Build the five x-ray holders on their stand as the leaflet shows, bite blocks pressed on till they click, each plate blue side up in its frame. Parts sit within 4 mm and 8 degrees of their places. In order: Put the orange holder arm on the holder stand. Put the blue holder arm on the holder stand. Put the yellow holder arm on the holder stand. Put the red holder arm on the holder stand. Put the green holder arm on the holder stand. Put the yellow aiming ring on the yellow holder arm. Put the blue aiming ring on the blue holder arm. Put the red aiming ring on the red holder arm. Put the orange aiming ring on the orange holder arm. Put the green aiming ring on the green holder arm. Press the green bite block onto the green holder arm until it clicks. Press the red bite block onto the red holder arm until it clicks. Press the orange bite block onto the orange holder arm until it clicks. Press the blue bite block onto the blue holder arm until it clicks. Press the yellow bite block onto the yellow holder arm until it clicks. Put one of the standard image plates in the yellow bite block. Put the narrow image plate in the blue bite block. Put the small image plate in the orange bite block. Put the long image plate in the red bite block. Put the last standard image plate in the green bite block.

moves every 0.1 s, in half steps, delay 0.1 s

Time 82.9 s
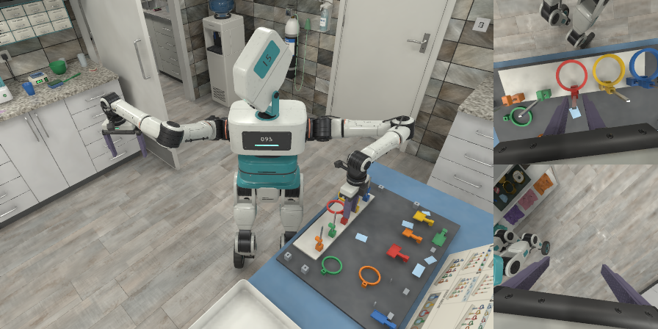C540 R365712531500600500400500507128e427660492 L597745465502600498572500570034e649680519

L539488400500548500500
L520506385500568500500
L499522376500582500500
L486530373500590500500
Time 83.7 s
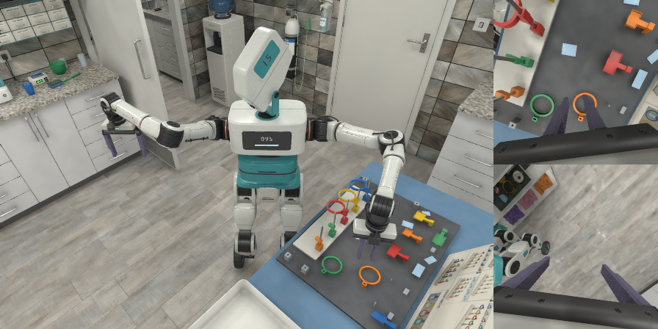C540 R365712531500600500400500507128e427660492 L598751417500600500595500470034e628676489

L486526414498552500500
L489518442498532500500
L493508468498516500500
hold
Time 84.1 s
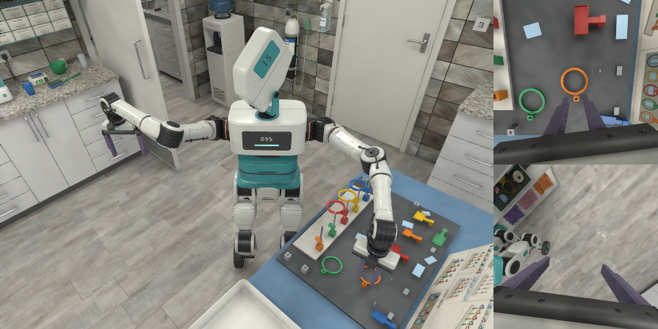C540 R365712531500600500400500507128e427660492 L595756401500600501580501440034e609684475

L499502496498502500500
L500500498
hold
hold
L500508500498500500500
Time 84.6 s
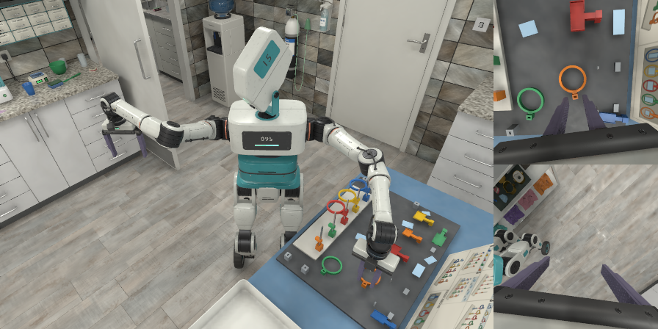C540 R365712531500600500400500507128e427660492 L595756400500600501579500438034e607685474

L500520500
L500528500
L498530500
L498526501
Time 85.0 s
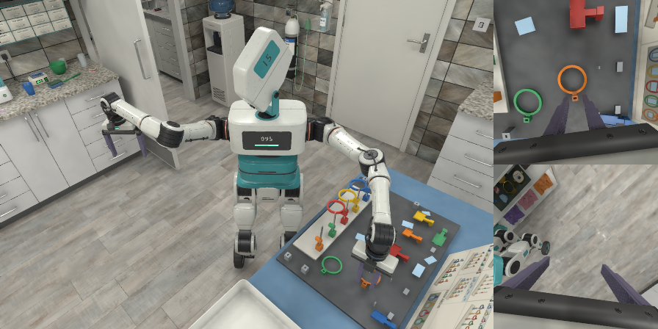C540 R365712531500600500400500507128e427660492 L595760400500600500579500438034e608686474

L498518501
L500508500500498502500
hold
hold
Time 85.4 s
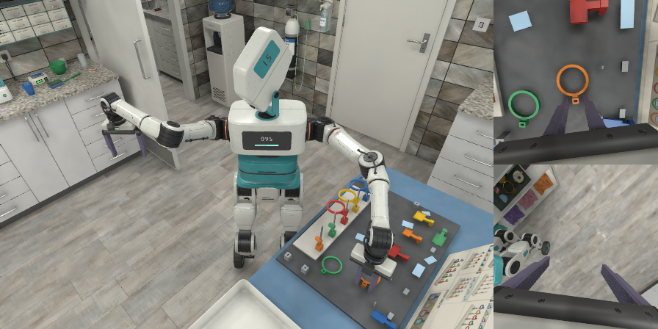C540 R365712531500600500400500507128e427660492 L595764401500600500579500439034e608688474

hold
L500500500500500500466
hold
hold
hold
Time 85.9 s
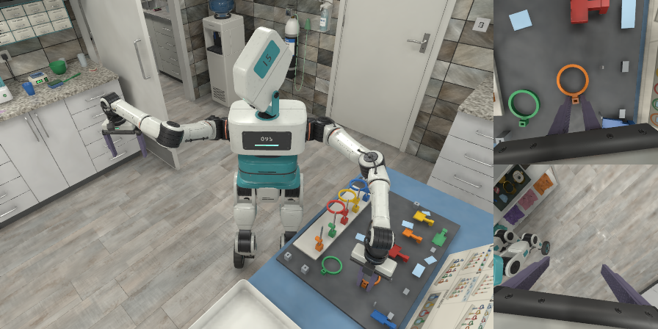C540 R365712531500600500400500507128e427660492 L595764401499600500579500439014e608688474

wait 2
L500490500
L500474500
L500444500
L500412500
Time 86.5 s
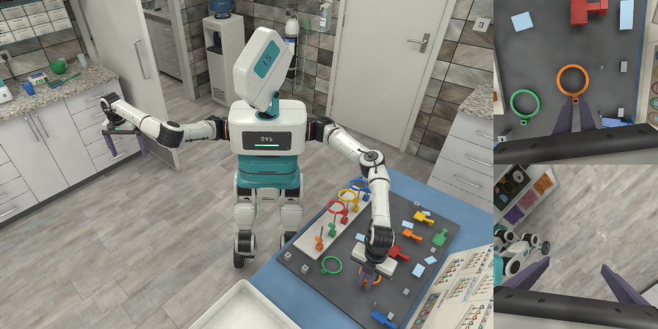C540 R365712531500600500400500507128e427660492 L595760401499600500579500439014e608685475

L497394503500488498500
L491388510500468498500
L480394524500448498500
L465406541500430500500e512438526
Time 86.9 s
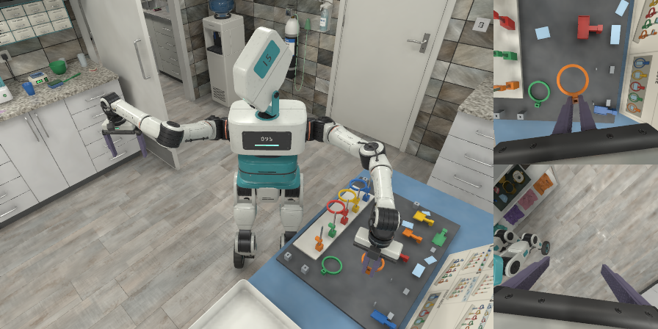C540 R365712531500600500400500507128e427660492 L594737402500600499588499453014e608674477

L451426558500422500500
L439452572500418500500
L433478581500416500500
L428496585502414500500
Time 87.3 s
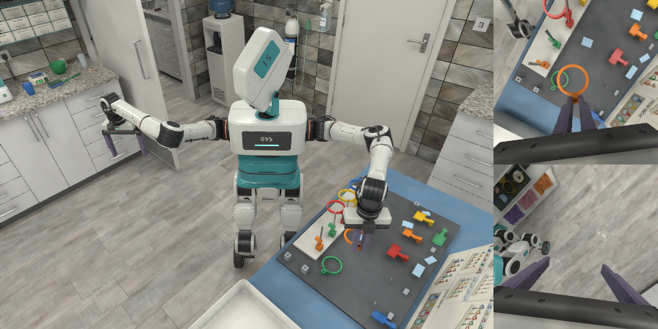C540 R365712531500600500400500507128e427660492 L582723415502600498599499511014e614663485

L426506585502420500500e512470526
L429508580500430500500e505470522
L441508566500444502500e501478515
L460506546501464502500e498488508
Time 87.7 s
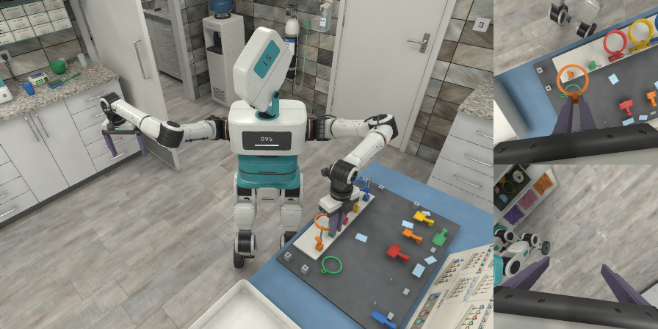C540 R365712531500600500400500507128e427660492 L569723431503600498581499558014e616658489

L477504525501482502500e497494503
L489502510502492500500
L497502503502498500500
L500502500
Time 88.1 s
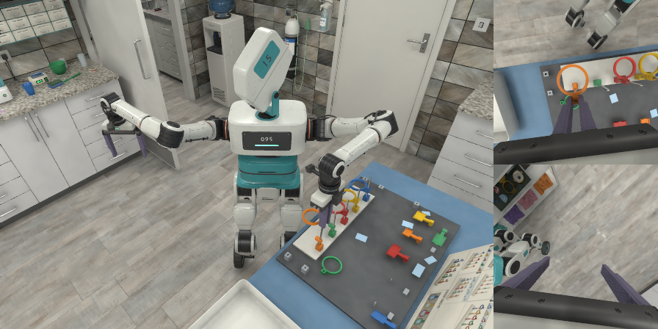C540 R365712531500600500400500507128e427660492 L563724438503600499569499572014e615656490

hold
hold
L498510500
L498520501498500501500
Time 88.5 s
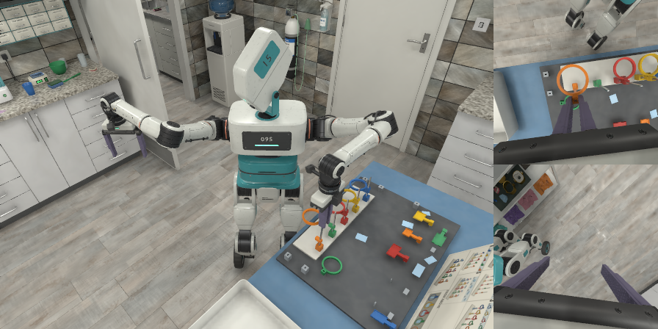C540 R365712531500600500400500507128e427660492 L563724438502600499570499572014e616656490

L500526502
L500530500500500502500
L500548500
L500564498
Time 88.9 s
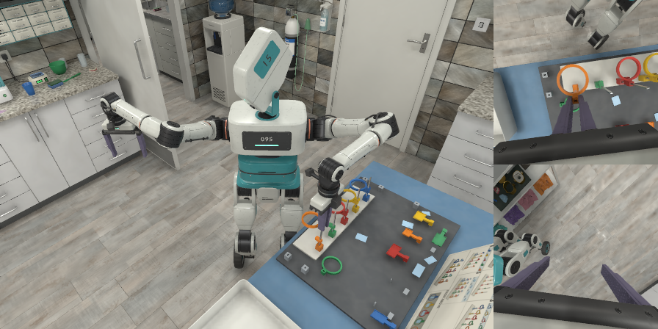C540 R365712531500600500400500507128e427660492 L562731438501600499570500572014e617659489

L500566500
L502558500
L502542500
L500524500
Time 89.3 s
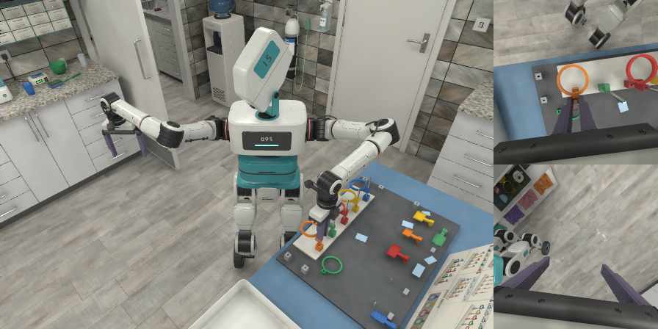C540 R365712531500600500400500507128e427660492 L563744438501600499570500572014e618664487

L500510500
L500502500
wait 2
L500504500500500500520
hold
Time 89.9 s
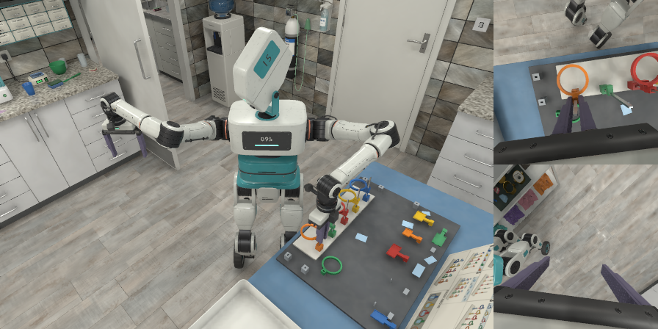C540 R365712531500600500400500507128e427660492 L562746438501600498569500572014e618664487

hold
hold
hold
L500498500
L505492495
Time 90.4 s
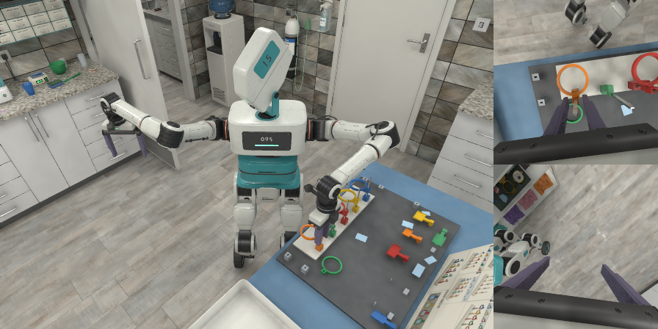C540 R365712531500600500400500507128e427660492 L562747438501600499569500572034e618665487

L513484487
L523474473500512500500
L531468458500534500500e496496499
L527476449500556500500
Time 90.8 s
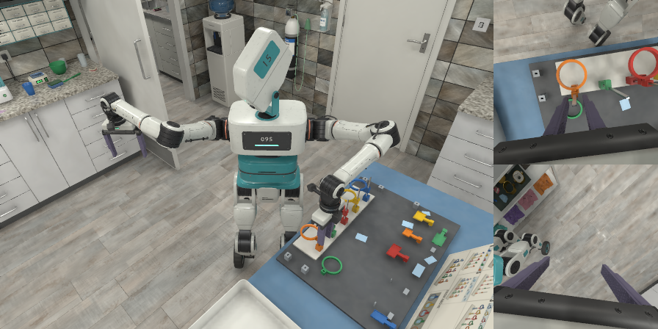C540 R365712531500600500400500507128e427660492 L566742434501600499575500567034e618664487

L515492446500574498500
L504512451500584498500
L493524461500588500500
L485532468500588500500
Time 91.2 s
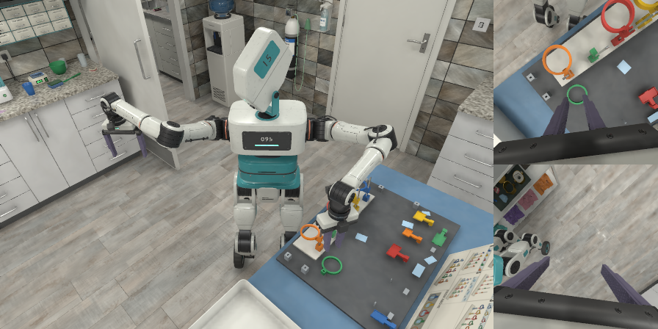C540 R365712531500600500400500507128e427660492 L569741424501600499597500524034e615667483

L482536471500588500500
L479540474500590500500
L478542474500590500500e472526479
L479538478500576500500
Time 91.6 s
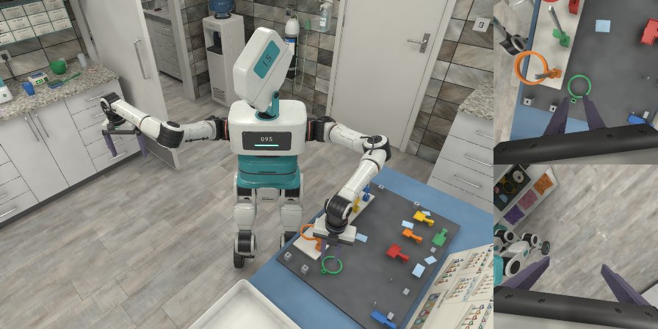C540 R365712531500600500400500507128e427660492 L565750417500600500587500451034e608676476

L483532484500556500500
L489520487500534502500
L495508495500514502500
hold
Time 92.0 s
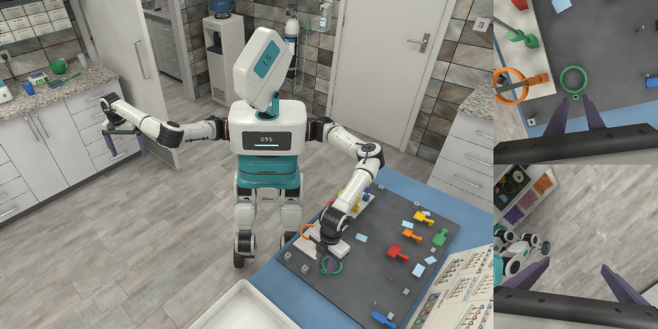C540 R365712531500600500400500507128e427660492 L562756414500600500564500423034e605679474

L500500500
hold
L500504500
L500514500
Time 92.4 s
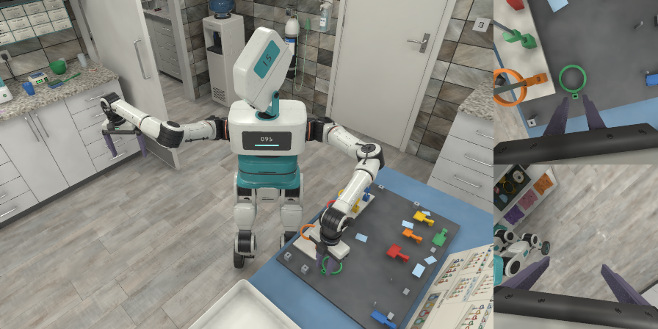C540 R365712531500600500400500507128e427660492 L561756413499600500563500422034e605679474

L500524500500498498500
L500532500
L500530500
L500522500
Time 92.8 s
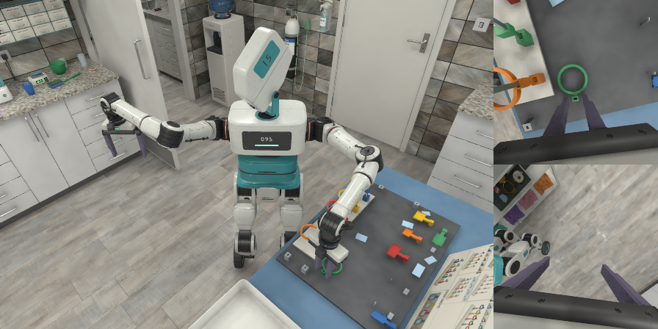C540 R365712531500600500400500507128e427660492 L561762413500600500564500423034e604682473

L500512500
hold
hold
hold
L500500500500500500466
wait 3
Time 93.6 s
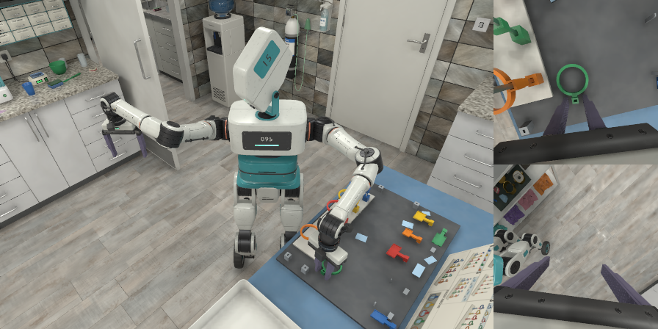C540 R365712531500600500400500507128e427660492 L561764413500600500564500423034e604683473

hold
hold
hold
hold
L500492500
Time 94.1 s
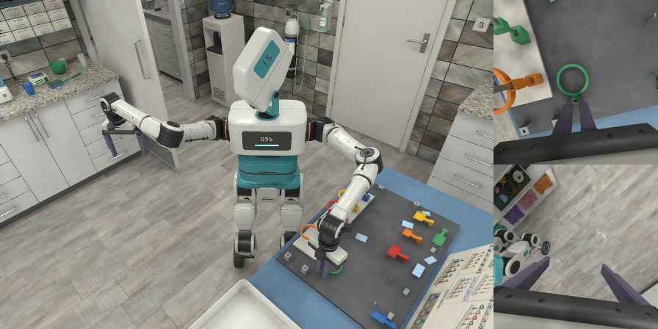C540 R365712531500600500400500507128e427660492 L561764413500600500564500423014e604683473

L500476500
L500448500
L502420500
L502402500500496500500
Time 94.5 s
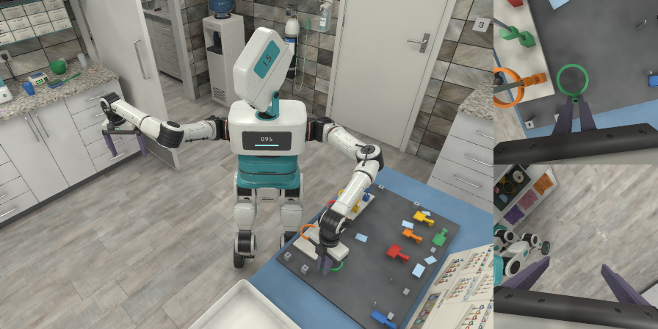C540 R365712531500600500400500507128e427660492 L561756413500600500564500423014e605680474

L500394502500486500500
L501392504500466498500e485446513
L503394511500440498500e488442518
L510404527500424498500
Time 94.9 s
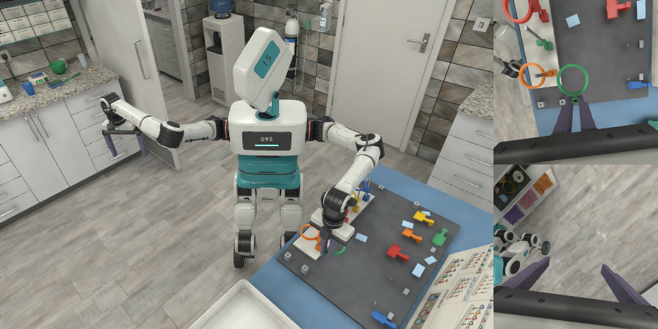C540 R365712531500600500400500507128e427660492 L562733414501600500577499437014e603670476

L518420545500420500500
L528446564500418500500
L532474580500414500500
L536498589500412500500
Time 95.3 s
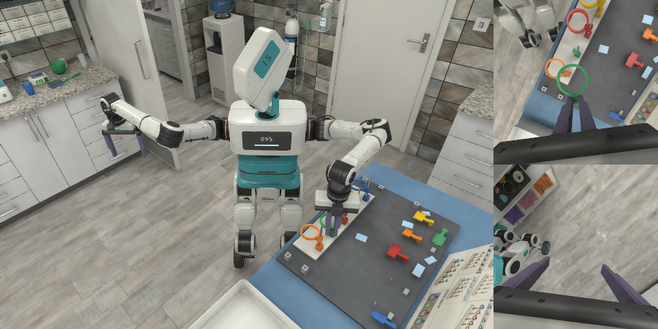C540 R365712531500600500400500507128e427660492 L567717428501600499600499502014e613659487

L537516593500412500500e569486562
L536526591502418500500
L533530584502428500500
L527526568502446500500
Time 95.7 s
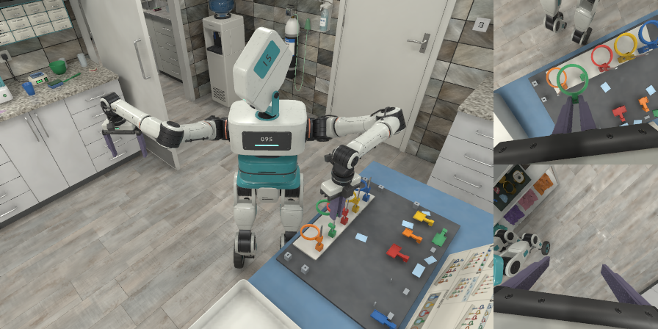C540 R365712531500600500400500507128e427660492 L575722447501600498581500559014e628658500

L518518545500466500500
L508510525502482499500
hold
hold
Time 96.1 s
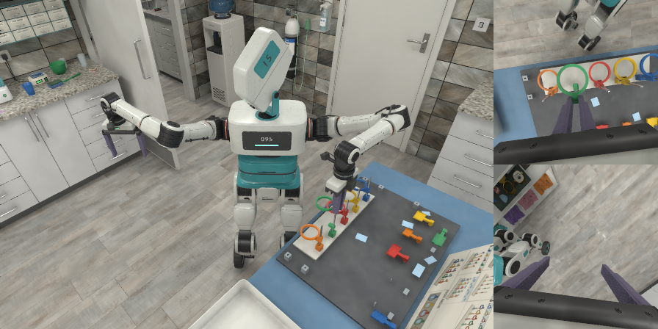C540 R365712531500600500400500507128e427660492 L577724454502600499570499572014e632659504

L500500500
hold
L502502500498500501500
L502506500
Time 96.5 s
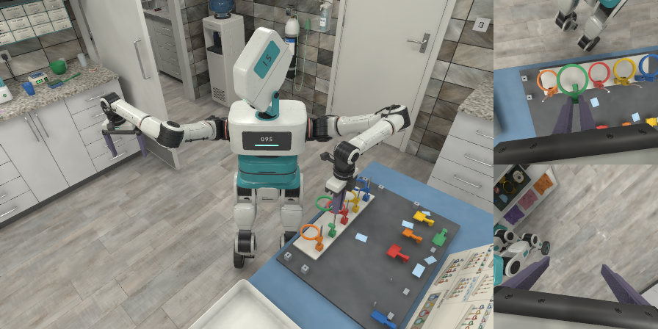C540 R365712531500600500400500507128e427660492 L577724454502600499570499572014e632659504

L501512502
L501518502498500500500
L500524500
L500532498
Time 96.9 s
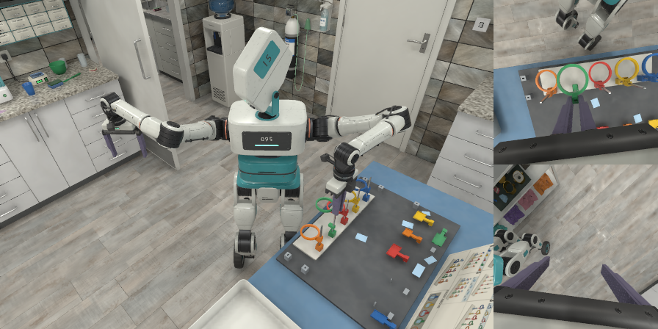C540 R365712531500600500400500507128e427660492 L578728454501600498570501572014e634661505

L502546499
L502558500
L500562500
L500556498e509530490
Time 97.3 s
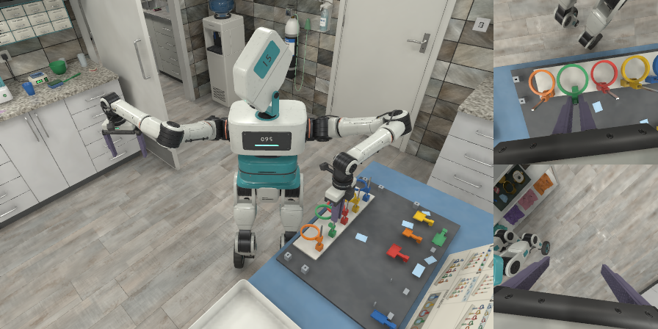C540 R365712531500600500400500507128e427660492 L578740454501600498570500572014e635665503

L500542498
L500526500
L500512500
hold
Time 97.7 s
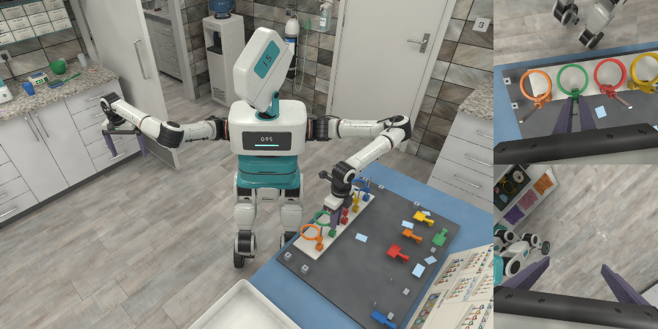C540 R365712531500600500400500507128e427660492 L578746454501600498570501572014e636669501

L502502500
hold
hold
L500502500500500500520
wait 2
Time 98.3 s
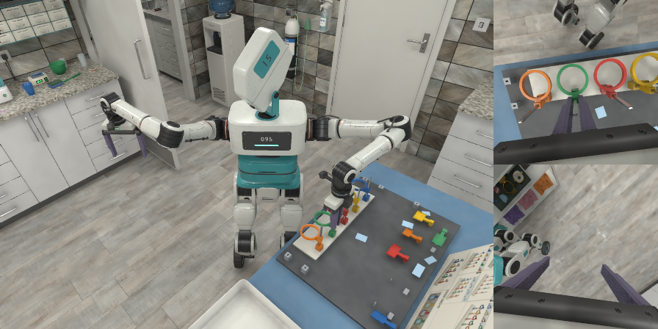C540 R365712531500600500400500507128e427660492 L578746454501600498570501572014e636669502

hold
hold
hold
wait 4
L503492497
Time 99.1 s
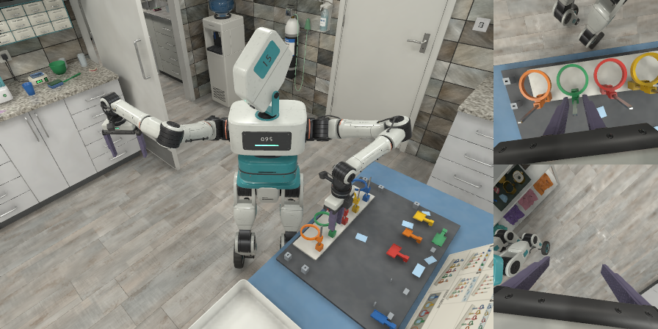C540 R365712531500600500400500507128e427660492 L578747454501600498570501572034e636669502

L508476494
L519454488500504500500
L535430482500508498500
L559426479503516497500
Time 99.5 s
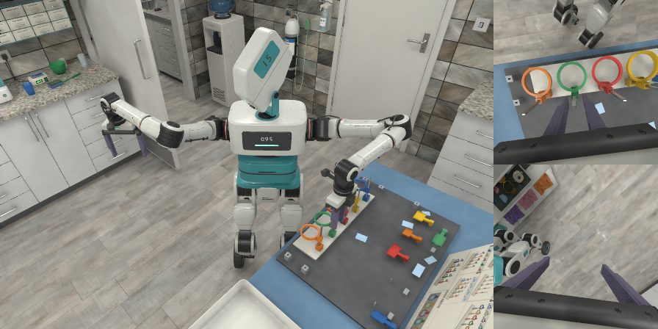C540 R365712531500600500400500507128e427660492 L581739452501600498571501570034e637667504

L580440484505526495500
L599468491507538496500e522510528
L614498499510546494500e527520531
L620520504512550493500
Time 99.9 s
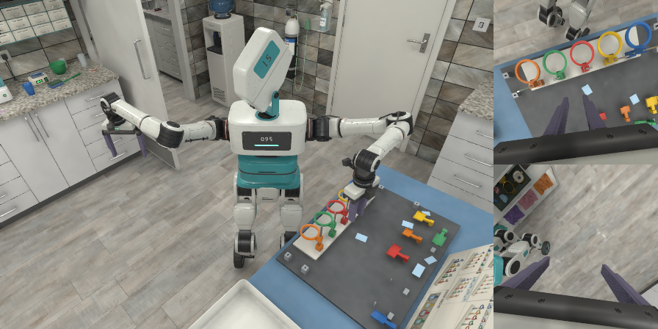C540 R365712531500600500400500507128e427660492 L600729449504600501585496552034e642670510

L620530506512552493500
L621536509514554495500
L621538511515556496500
L619538510515556496500
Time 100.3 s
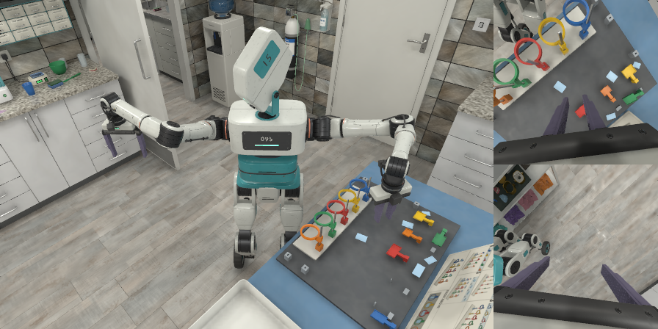C540 R365712531500600500400500507128e427660492 L627735451509599509599490514034e647678516

L619536508515556496500e509516514
L621536509517556498500e504510507
L621534509517556498500e502512499
L621536509516552500500e501518494
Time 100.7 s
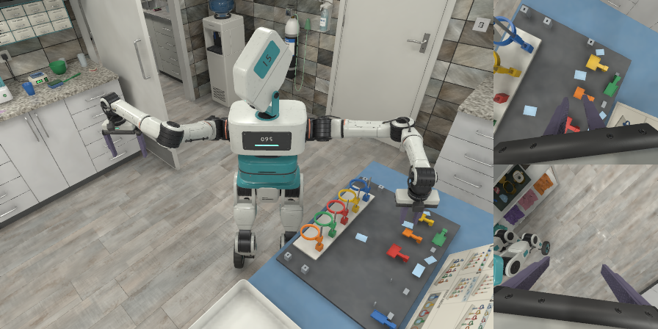C540 R365712531500600500400500507128e427660492 L653743453515598516595491471034e648681517

L619536508518550500500
L614534507516544500500
L602528504513536499500
L580522503509528498500
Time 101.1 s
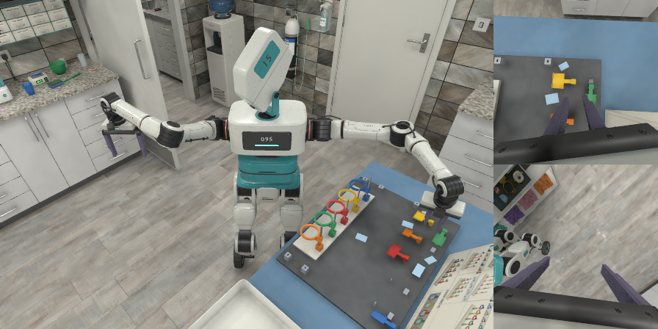C540 R365712531500600500400500507128e427660492 L675750455519596522582497442034e647683514

L551516500506518499500
L529508499502508499500
L511502498500504498500
L502500499
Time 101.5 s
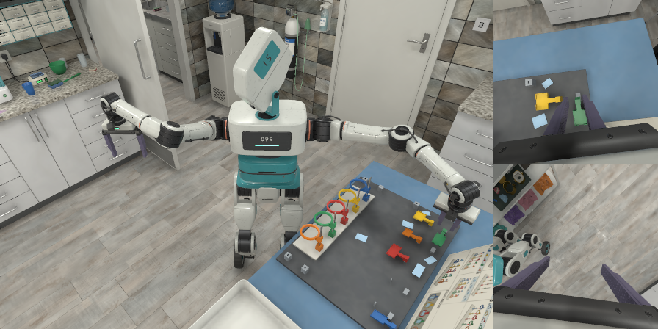C540 R365712531500600500400500507128e427660492 L687753456521595524573501431034e645685509

hold
hold
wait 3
L499502498
hold
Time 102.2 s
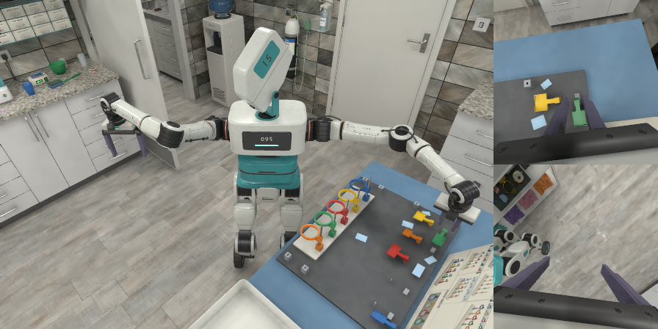C540 R365712531500600500400500507128e427660492 L688753456522594524572501431034e645685509

L500500500
hold
L500500500
L500510500
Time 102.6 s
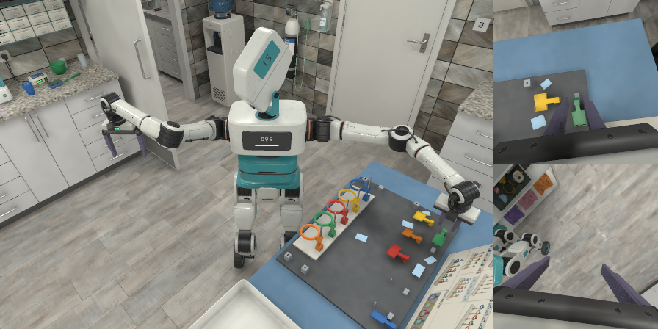C540 R365712531500600500400500507128e427660492 L688753455522594524572501431034e645685509

L500520498499500498500
L500528498
L500530500
L500526500
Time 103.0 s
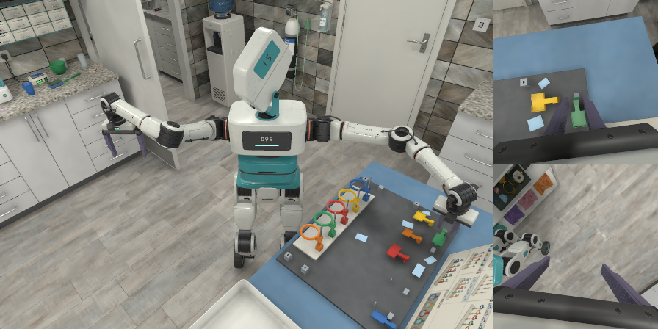C540 R365712531500600500400500507128e427660492 L688758455523594524572500431034e645686509

L500518500
hold
hold
hold
